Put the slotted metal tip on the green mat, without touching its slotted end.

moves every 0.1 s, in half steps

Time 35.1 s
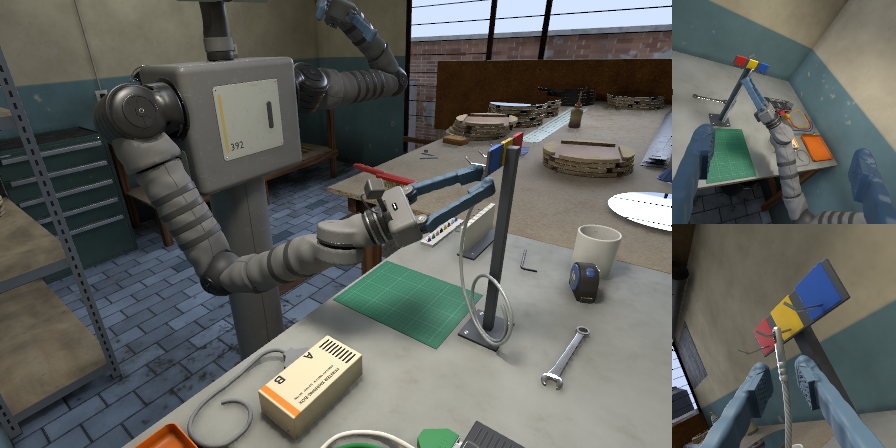C525 R557554401592460499512531406023e431616439 L508494514515533407413460471124e547536601

R500500500
hold
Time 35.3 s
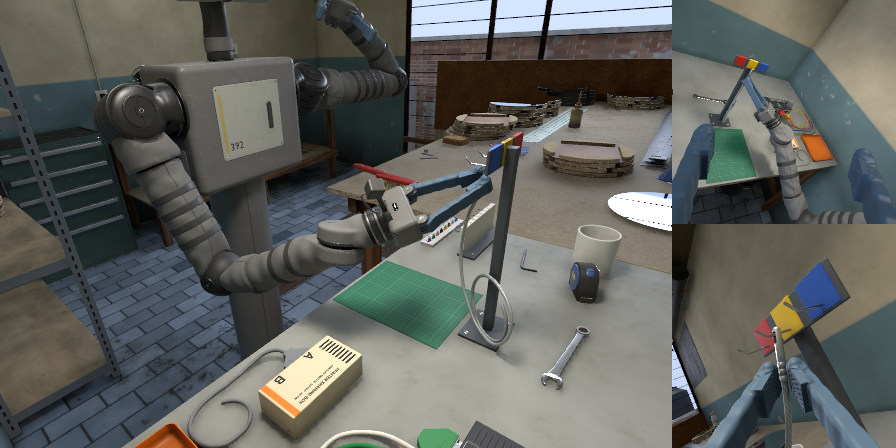C525 R557554401592460499512531406007e431616439 L508494514515533407413460471124e547536601

hold
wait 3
R500496500
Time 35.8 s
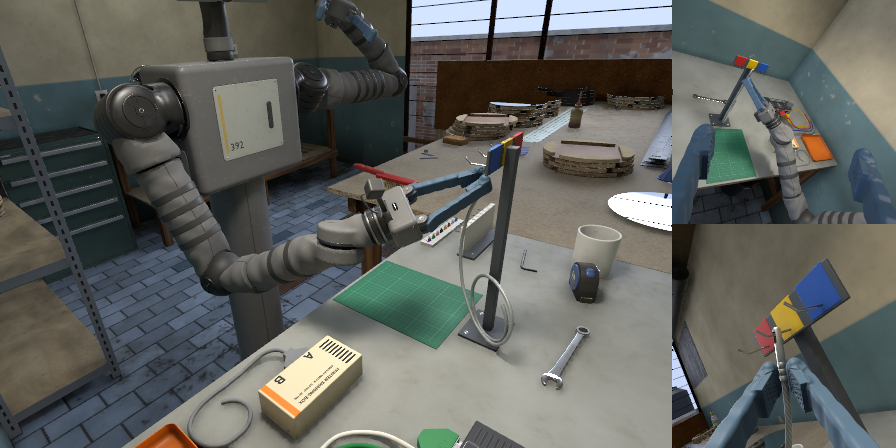C525 R557554401592460499512531406006e431616439 L508494514515533407413460471124e547536600

R498494500
R496494502
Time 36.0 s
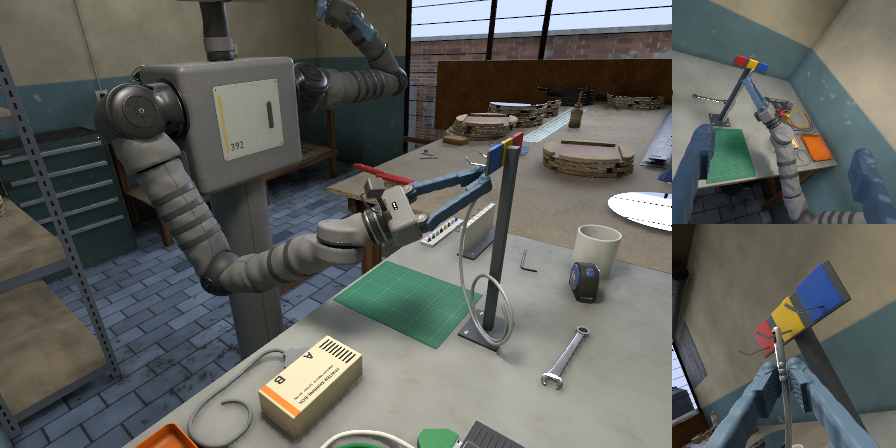C525 R557554401592460499512531406006e431616438 L508494514515533407413460471124e547536600

R493496507
R489496509
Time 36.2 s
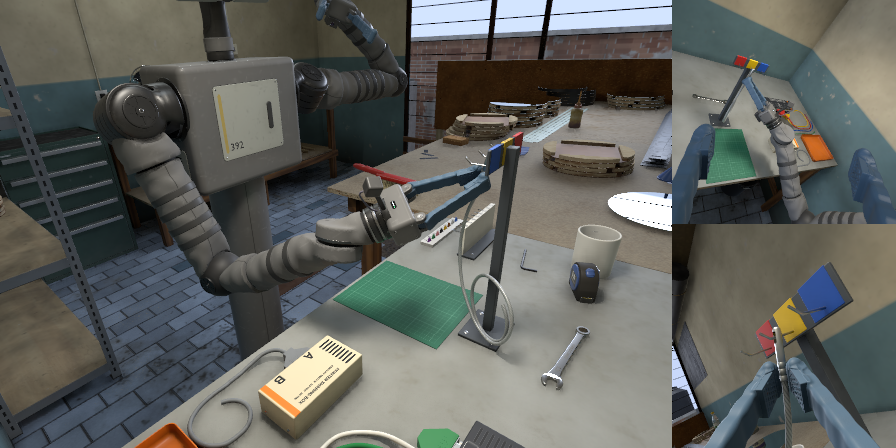C525 R556553402592460499512531406006e431616439 L508494514515533407413460471124e547536600

R487496511
R485492513
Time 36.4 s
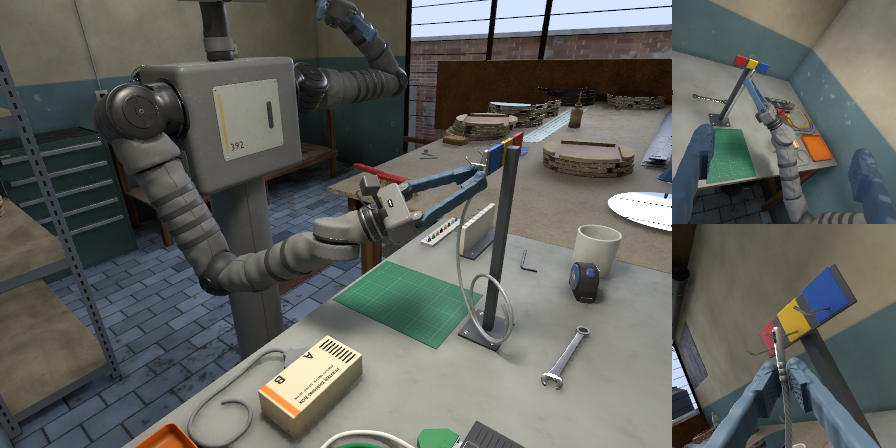C525 R555553402592460499512531406006e430616439 L508494514515533407413460471124e547536600

R485488513
R485484515
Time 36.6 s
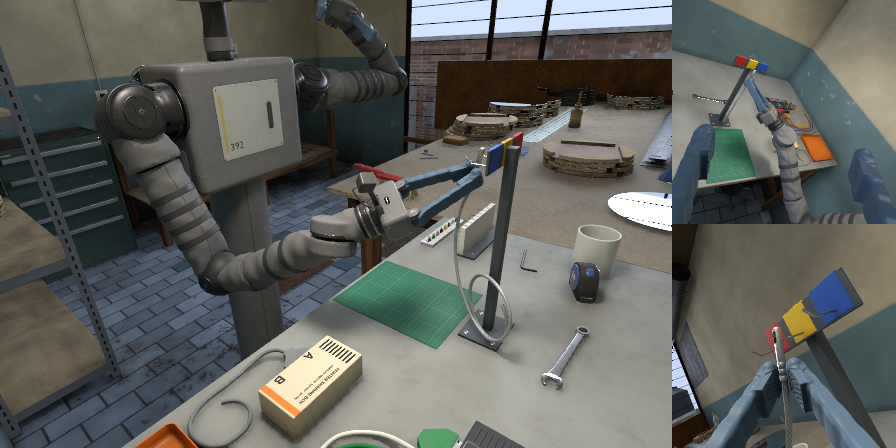C525 R554552403592460499512531406006e429617440 L508494514515533407413460471124e547536600

R485484515
R479480518e489504507
